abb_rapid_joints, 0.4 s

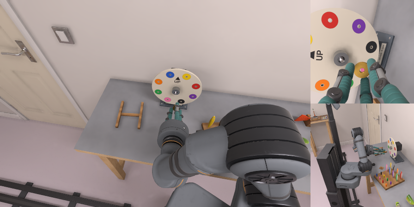R joints 0 -116 24 137 -104 83 -8, 359 338 146, 85 36 -38, 11 -84 -54, 27. Torso joints 723. Base. Camera 2 210 669, 51 33 -79, 55 -84 0
MoveAbsJ [0.2,-115.6,24.4,137.1,-104.0,82.8,-8.2], vmax, fine, tool0;
g_MoveTo 27.0;
Set_torso [722.6];
Set_base [0.0,0.0,0.0];

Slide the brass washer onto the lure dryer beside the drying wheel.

MoveAbsJ [-3.0,-109.8,42.4,136.5,-123.7,106.2,-8.1], vmax, fine, tool0;
g_MoveTo 0.0;
Set_base [0.1,-0.1,0.0];
